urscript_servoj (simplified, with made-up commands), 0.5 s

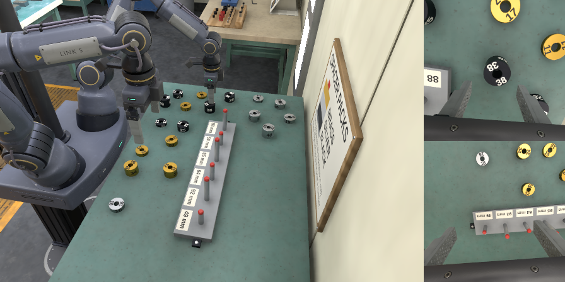R joints -10 11 15 83 -21 95 24, 409 -177 1179, 0 0 -100, 0 100 0, 110. L joints 8 28 -6 95 -21 53 3, 475 330 930, 2 0 -100, -7 100 0, 64. Torso joints 511. Base. Camera 670 -739 1666, -13 73 -67, 98 19 1
right: servoj([-0.1706, 0.1919, 0.2578, 1.4468, -0.3665, 1.6547, 0.4245])
right: rq_move(0)
left: servoj([0.1389, 0.4804, -0.0970, 1.6654, -0.3712, 0.9279, 0.0541])
left: rq_move(107)
set_torso([0.511])
set_base([0.000, 0.000, 0.0000])

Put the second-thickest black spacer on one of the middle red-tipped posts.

left: servoj([0.1552, 0.4924, -0.1067, 1.6953, -0.3724, 0.9002, 0.0532])
